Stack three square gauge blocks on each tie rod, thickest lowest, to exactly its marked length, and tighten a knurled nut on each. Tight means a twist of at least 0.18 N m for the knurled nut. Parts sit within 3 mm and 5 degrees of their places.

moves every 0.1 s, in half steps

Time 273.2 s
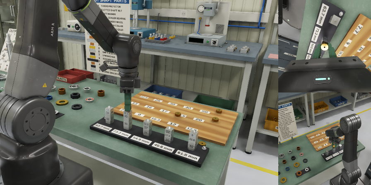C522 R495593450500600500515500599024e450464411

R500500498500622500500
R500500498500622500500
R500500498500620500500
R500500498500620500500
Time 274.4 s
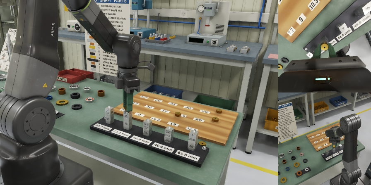C522 R495594450500600500530500405024e449465411

R498500500500622500500
R498500500500620500500
R498500500500620500500
R500500500500620500500
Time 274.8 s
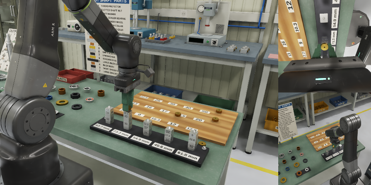C522 R495594450500600500445500417024e450465411

R500500500500620500500
R500500500500622500500
R500500500500622500500
R500500500500620500500
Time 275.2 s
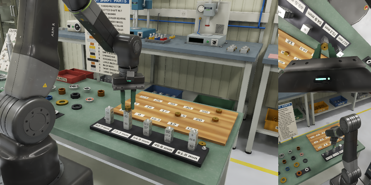C522 R495594450499600500400499491024e450465411

R500500500500612498500
R500500500500572498500
hold
hold
